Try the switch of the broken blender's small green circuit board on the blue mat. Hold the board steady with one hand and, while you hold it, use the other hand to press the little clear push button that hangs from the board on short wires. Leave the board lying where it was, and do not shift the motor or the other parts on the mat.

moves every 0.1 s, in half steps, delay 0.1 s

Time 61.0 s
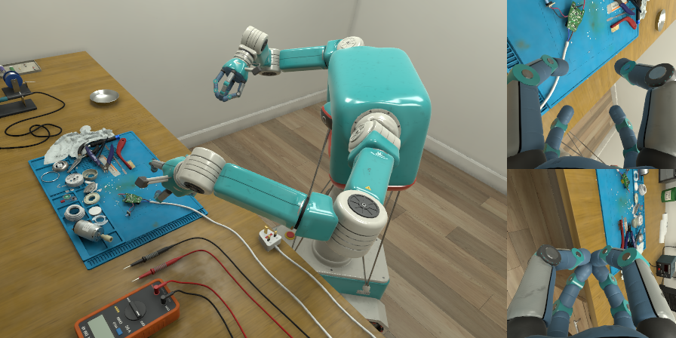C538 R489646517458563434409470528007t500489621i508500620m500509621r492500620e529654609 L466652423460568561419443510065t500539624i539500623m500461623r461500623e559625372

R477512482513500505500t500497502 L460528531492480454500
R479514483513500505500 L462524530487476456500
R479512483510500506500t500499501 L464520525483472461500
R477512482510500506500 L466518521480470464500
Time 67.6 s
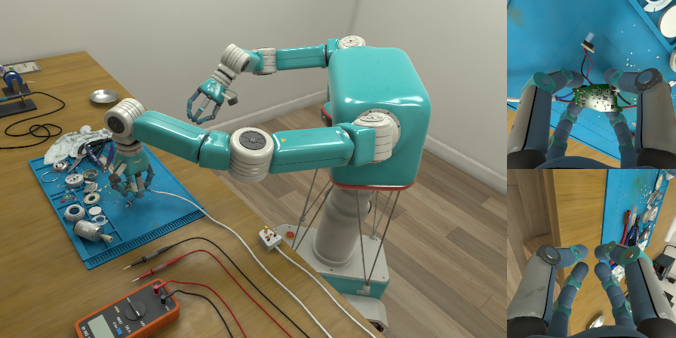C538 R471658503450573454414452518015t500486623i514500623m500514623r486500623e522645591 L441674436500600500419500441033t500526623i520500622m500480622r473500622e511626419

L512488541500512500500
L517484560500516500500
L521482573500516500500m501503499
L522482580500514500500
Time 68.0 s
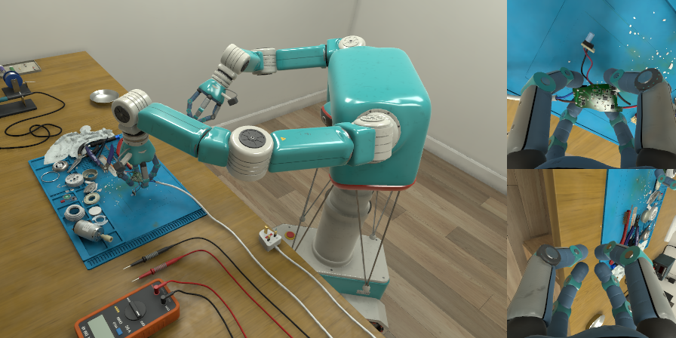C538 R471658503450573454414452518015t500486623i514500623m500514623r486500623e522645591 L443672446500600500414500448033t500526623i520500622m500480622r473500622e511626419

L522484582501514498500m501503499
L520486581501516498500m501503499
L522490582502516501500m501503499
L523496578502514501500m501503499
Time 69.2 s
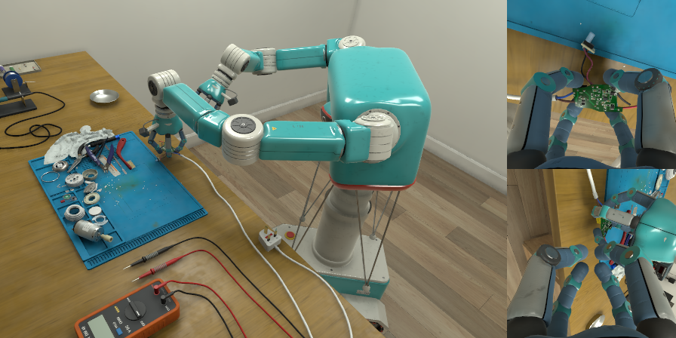C538 R471658503450573454414452518015t500486623i514500623m500514623r486500623e522645591 L454678486500600500402501481032t500525622i520500622m500480622r473500622e507629437

L501516503m501503499
L502510501m501503499
L502506501499500502500m501503499
Lm501503500
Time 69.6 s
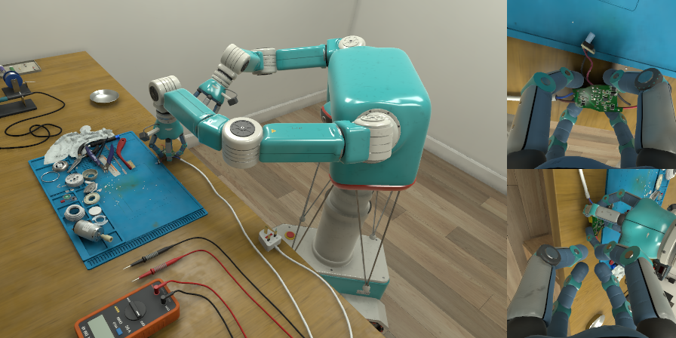C538 R471658503450573454414452518015t500486623i514500623m500514623r486500623e522645591 L454682487500600501401500484032t500525622i520500622m500480622r473500622e507632437

Lt500499500i497500499m500503499r503500499
hold
L501498498t500499500m500502499
hold
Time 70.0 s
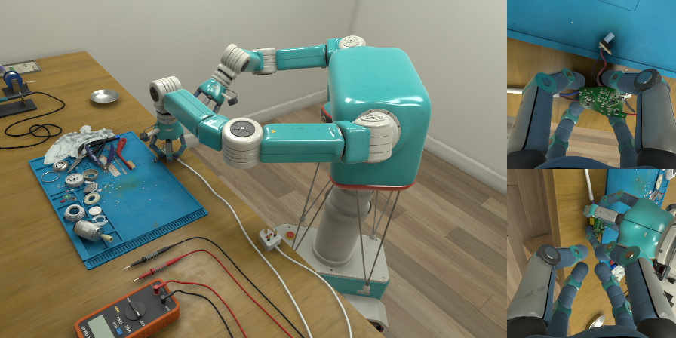C538 R471658503450573454414452518015t500486623i514500623m500514623r486500623e522645591 L454682487500600500401500484027t500523622i518500622m500483621r476500622e507632437

Lt500499500r501500500
Lt500502501i503500501m500497501r498500501
Lt500509501i512500501m500487502r492500501
Lt500514501i519500501m500479502r487500501
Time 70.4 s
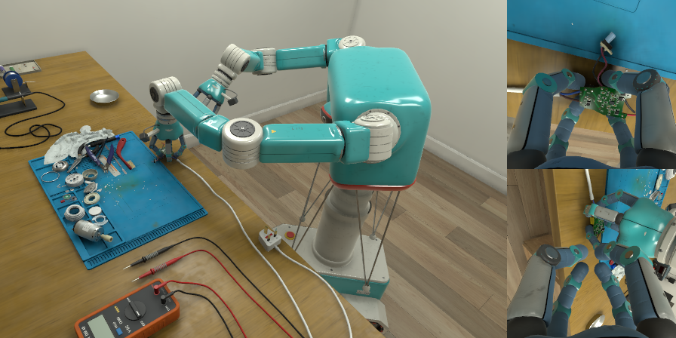C538 R471658503450573454414452518015t500486623i514500623m500514623r486500623e522645591 L454683487500600500401500484028t500524622i519500622m500483621r475500622e507632437

Lt500513501i518500501m500481501r487500501
hold
Lt500507500
Lt500508501
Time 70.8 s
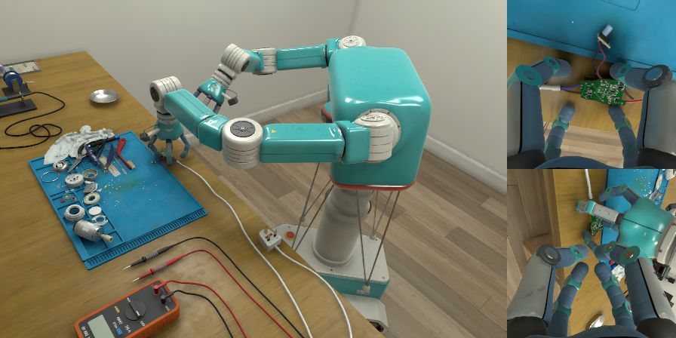C538 R471658503450573454414452518015t500486623i514500623m500514623r486500623e522645591 L454682487500600501401500485058t500534623i537500623m500463623r462500623e507632437

Lt500509501i501500500
Lt500509501
Lt500510501
Lt500510501
L499496497t500511501
L499484497t500511501
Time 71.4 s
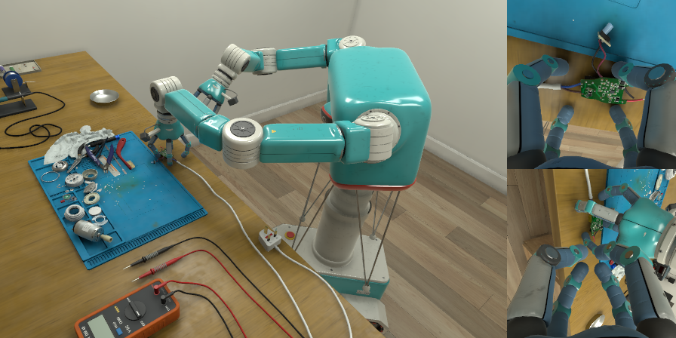C538 R471658503450573454414452518015t500486623i514500623m500514623r486500623e522645591 L454682487500600501401500485061t500536622i539500623m500462623r461500623e507632437

L499470497t500511501
L501452496t500506501
L507440498t500496500
L514444497t500493500
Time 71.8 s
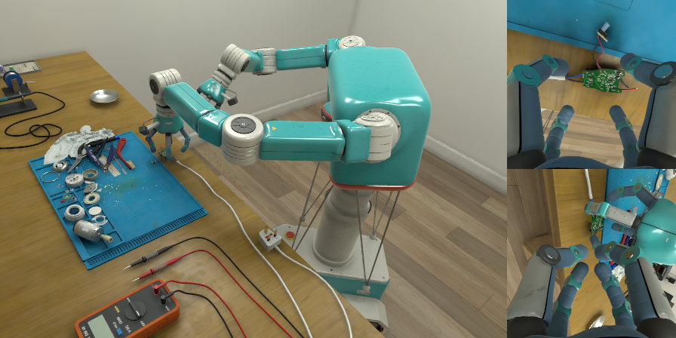C538 R471658503450573454414452518015t500486623i514500623m500514623r486500623e522645591 L454675487500600500401500484071t500545624i539500623m500462623r461500623e507629437

L519454497
L512472496
hold
L502496501
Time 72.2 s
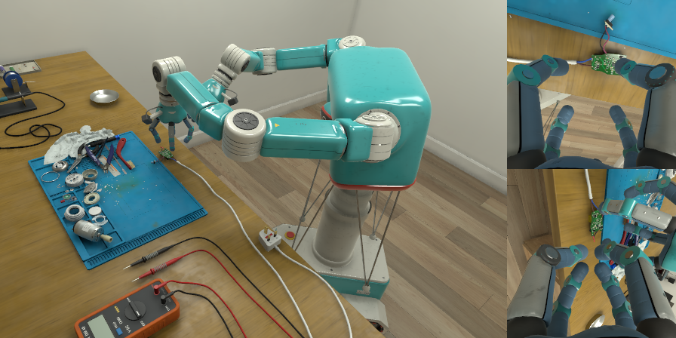C538 R471658503450573454414452518015t500486623i514500623m500514623r486500623e522645591 L457668486500600500401500484065t500539623i539500623m500462623r461500623e507624435

hold
Lt500497500i497500500m500502500r502500500
L493498495500508500500t500494500i495500500m500505500r505500500
L481500488502518501500i495500500
L472502485506522502500t500494500i495500500m500505500r505500500
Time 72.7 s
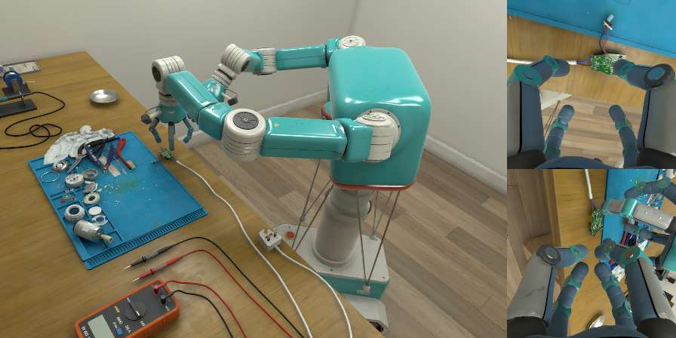C538 R471658503450573454414452518015t500486623i514500623m500514623r486500623e522645591 L456668486500600500401500487060t500536624i537500623m500463623r463500623e507624435

L467502481505522504500t500494500i495500500m500505500r505500500
L465504480503522503500t500494500i495500500m500505500r505500500
R500498500 L465504480503522503500t500494500i495500500m500505500r505500500
R485508488 L465508480505522504500t500494500i495500500m500505500r505500500
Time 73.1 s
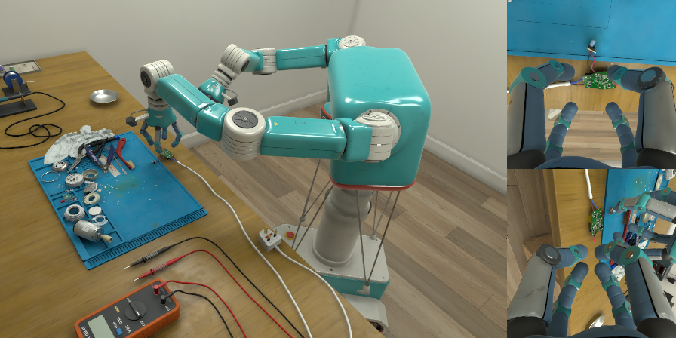C538 R471658503450573454414452518015t500486623i514500623m500514623r486500623e522645591 L449669482499600504400498504047t500529624i531500623m500469623r469500623e507624437

R468520472 L467512481505522504500t500494500i495500500m500505500r505500500
R457530462 L471516482503522503500t500494500i495500500m500505500r505500500
R450538459 L474518483503522503500t500494500i495500500m500505500r505500500
R451538459 L480522486503522503500t500494500i495500500m500505500r505500500
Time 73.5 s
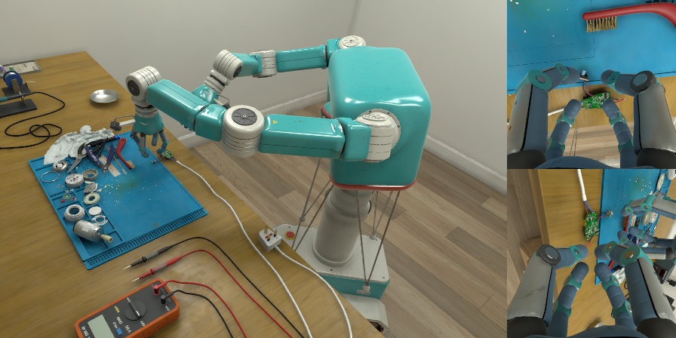C538 R465662498450573454414452518015t500486623i514500623m500514623r486500623e522646584 L441672478497600507402496520034t500522624i525500623m500475623r474500623e506625441

R456536463 L485526488505522504500t500494500i495500500m500505500r505500500
R462534470 L494524493505522504500t500494500i495500500m500505500r505500500
R469532475501500503500 L499520497503522503500t500494500i495500500m500505500r505500500
R478526480 L501516498503522503500t500494500i495500500m500505500r505500500
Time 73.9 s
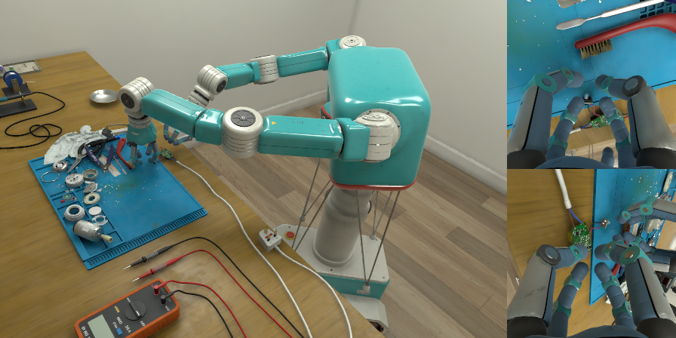C538 R454671490450573454414452518015t500486623i514500623m500514623r486500623e523646572 L437678475497599511407493536021t500514624i520500623m500480623r480500623e506628442

R486522486 L502514501503522503500t500494500i494500500m500505500r505500500
R490516492 L502508501504514501500t500494500i494500500m500505500r505500500
R495512496 L504504501t500494500i494500500m500505500r506500500
R499510497 L504504501i494500500m500506500r506500500
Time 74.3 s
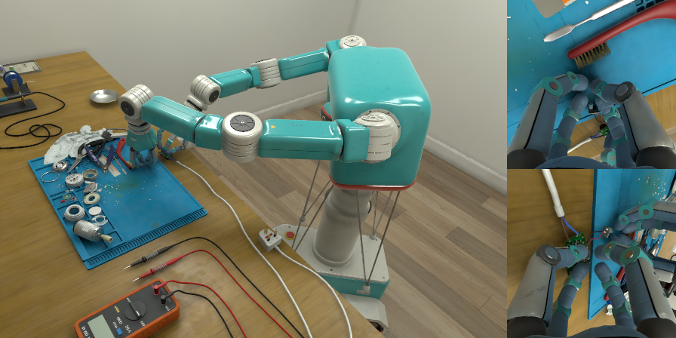C538 R450677487449573454414452518014t500486623i514500623m500514623r486500623e524646566 L437681475497599514414490549008t500507624i514500624m500486623r485500623e506630441

R498514499 Li494500500m500506500r506500500
R498514499r498500501 L502506501t500499499i493500499m500506499r506500499
Rt500497502r496500502 L502506501i493500499m500506500r507500499
Lt500497498i495500498m500503499r504500498
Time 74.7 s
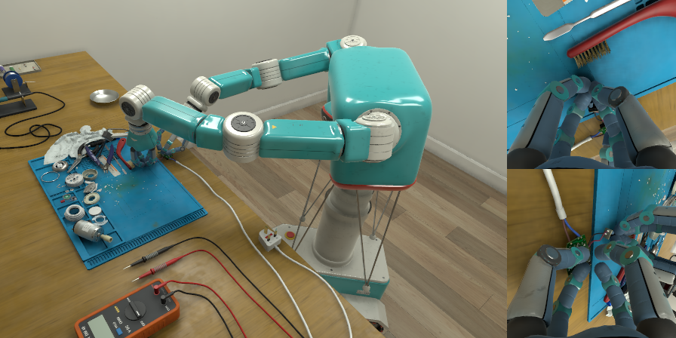C538 R450677486449573454415451517012t500488622i514500623m500514623r489500622e525646565 L437681475496599514414490550000t500504624i510500625m500492624r490500624e506630441

Rr494500502 Lt500494497i492500496m500506497r508500496
Rt500495503 Lm500506496
Rr493500503 L504504501t500495497i492500496
R497508501t500494503 L507498503m500505497
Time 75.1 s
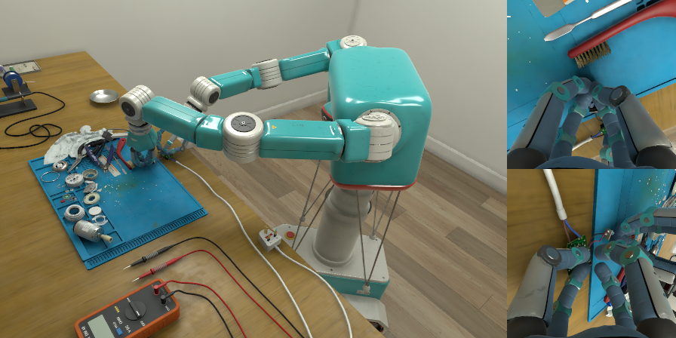C538 R450677486449573454414451517012t500488622i514500623m500514623r489500621e525646565 L437681475496599514414490550000t500504624i509500624m500493624r491500624e506630441

R497506501t500493504r492500504 L507494503
Rr491500504 L510494502
Rt500493504 L510496502500500500500i493500496r507500496
Rt500493503r491500503 L510498502
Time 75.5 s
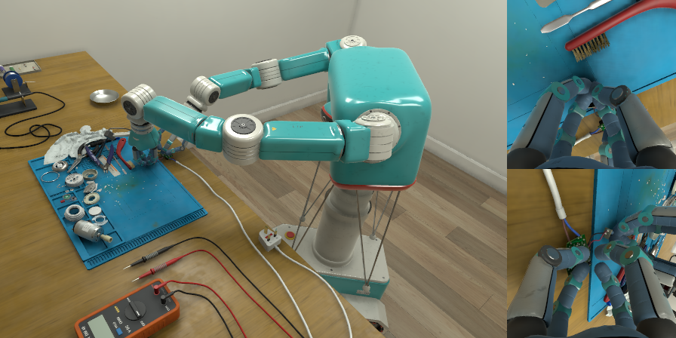C538 R450677486449573454414451517013t500488623i514500623m500514623r488500622e525646565 L439681476497599514414490550000t500504624i509500624m500493623r491500624e506631438

L509500504r506500496
Rt500492503r491500503 L511500504r506500497
L510500506
Lt500496497m500503498
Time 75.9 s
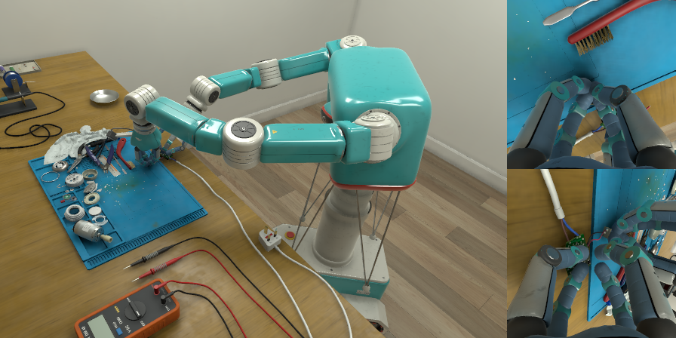C538 R450677486449573454414451517013t500487623i514500623m500514623r487500623e524646565 L440681475496599513414490549000t500504624i509500624m500495622r491500623e507631435

Rr492500503 L506500507i494500497r506500497
hold
Rt500492503 Lr505500497
L500500504
L490498503
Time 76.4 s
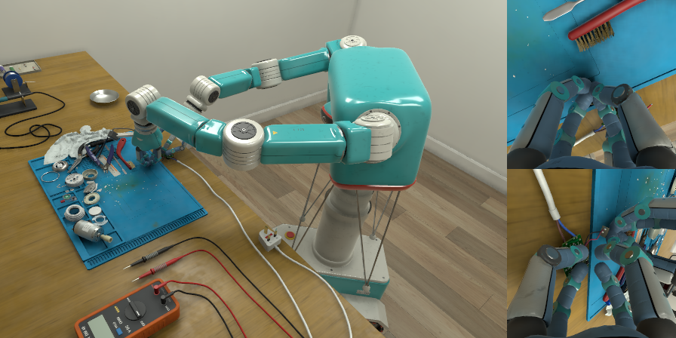C538 R450677486449573454415451517014t500486623i514500623m500514623r486500623e524646565 L441681476496599513414490549000t500504623i509500624m500494622r491500623e507631435

L483494500
Rr492500504 L482488497
R500506500 L485478494
R502490501 L491466496
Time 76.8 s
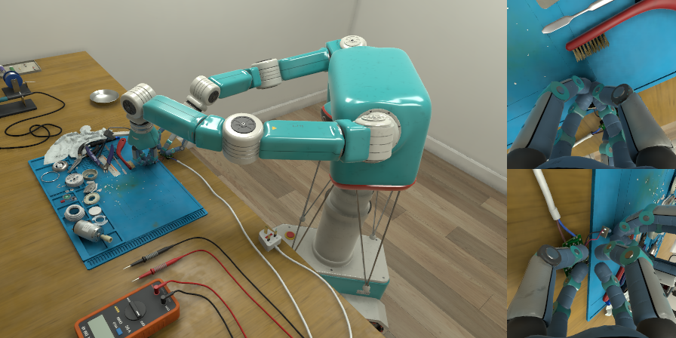C538 R450677486449573454415451518014t500486623i514500623m500514623r486500623e525646565 L438680475497599514414490550000t500504623i509500624m500494622r491500623e506630440

R505472504t500492503 L498456499
R513458511r495500501 L506456502
R518456514t500503499r504500498e491486529 L510462502
R512474509t500506497r506500497 L506480500
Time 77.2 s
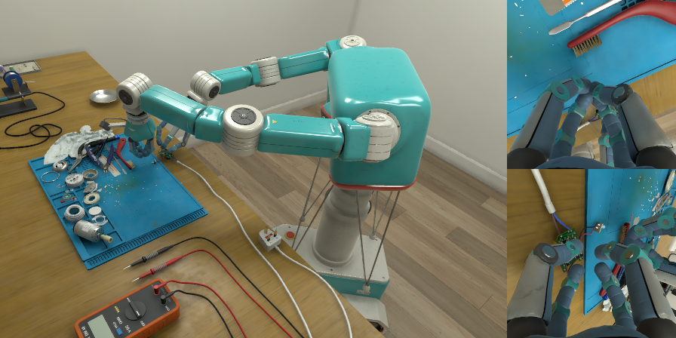C538 R451672487449573454414451517022t500479626i514500623m500514623r479500626e524644567 L437672475497599514414490550000t500504623i509500624m500494622r491500623e506625442

Rt500506497r506500497 Li495500497
L502498501
hold
Rt500501500r501500500 Lr505500498
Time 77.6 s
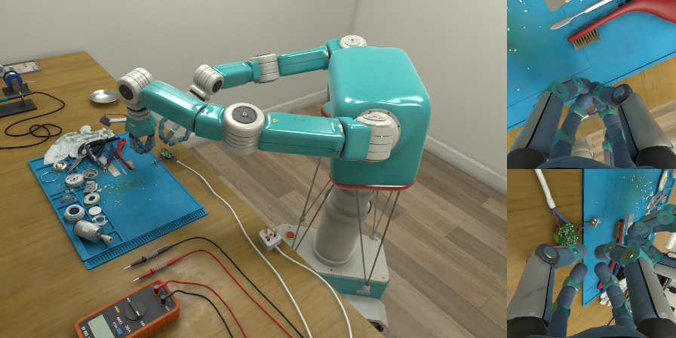C538 R452669489449573454414451518016t500485623i514500623m500514623r485500623e523643570 L438670475497599514414490550000t500504623i509500624m500494622r491500623e506624441

R502496501t500498500i503500500m500503500r498500500
R513484511t500490500i512500500m500511500r490500500 L512494509498492499500t500502499i499500498m500500499r500500498
R530466527t500481500i519500500m500519500r481500500 L524490520494482498500t500516501i513500500m500487501r487500500
R548454542t500476500i525500500m500525500r475500500 L535488531493478497500t500528500i525500500m500475501r475500500
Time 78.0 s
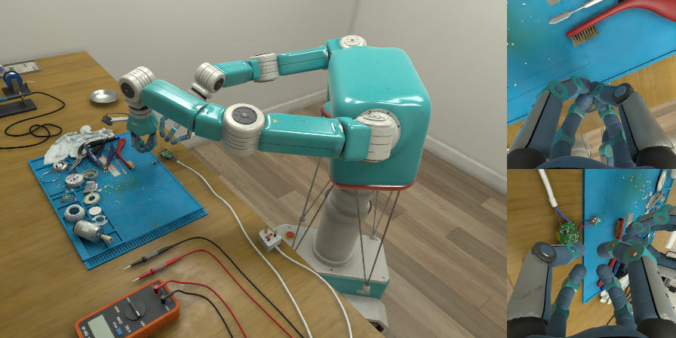C538 R454667490449573454414451517027t500479623i520500623m500519623r480500623e523643571 L439669477497599512412491546000t500506623i510500623m500493622r490500623e506624440

R559450551498500499500t500474500i528500500m500528500r472500500 L541492538493476497500t500528500i525500501m500474501r475500501
R564450555t500474500i529500500m500529500r472500500 L541502538495476496500t500517499i517500500
R565452558t500474500i529500500m500529500r472500500 L538514534495476496500r492500500
R564460555501500498500t500477500i525500499m500525500r475500499 L529526524493476495500
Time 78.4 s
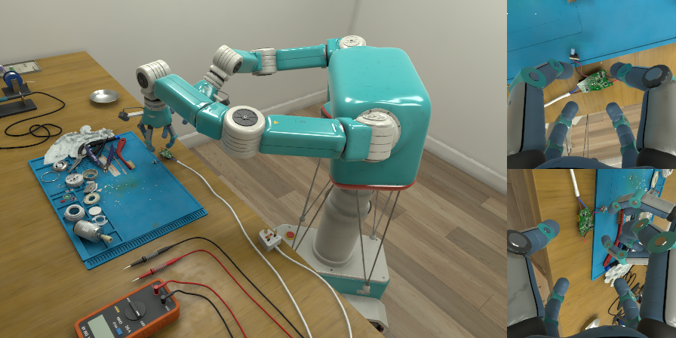C538 R467657502449573454415451518092t500447624i552500624m500552624r448500624e522644586 L448669484497600507405495530054t500535623i534500624m500468623r465500624e507624438

R559468551m500516499e505494558 L521534519493476495500i501500500
R547476540t500493499 L512536513493476497500r500500499
R534484528 L508532507494476498500
R519490516m500501500r499500500 L506526502496484499500t500499501i499500500r501500500
